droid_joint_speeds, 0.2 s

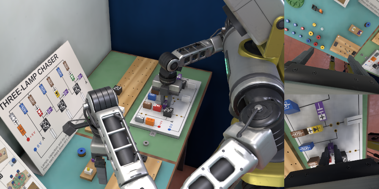R joints -9 54 -19 126 45 -90 144, 272 -288 796, 0 0 -100, -97 25 0, 15. L joints 65 46 -55 112 80 -111 59, 408 206 1006, 0 0 -100, 0 -100 0, 110. Torso joints 443. Base. Camera 256 757 1704, 8 -77 -64, -99 -12 1

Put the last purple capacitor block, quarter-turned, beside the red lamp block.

[0.00, 0.03, 0.04, 0.06, 0.04, -0.05, 0.03, 1.00, 0.00, 0.01, 0.00, 0.01, 0.00, 0.00, 0.00, 0.00, 0.000, 0.000, 0.000, 0.00]
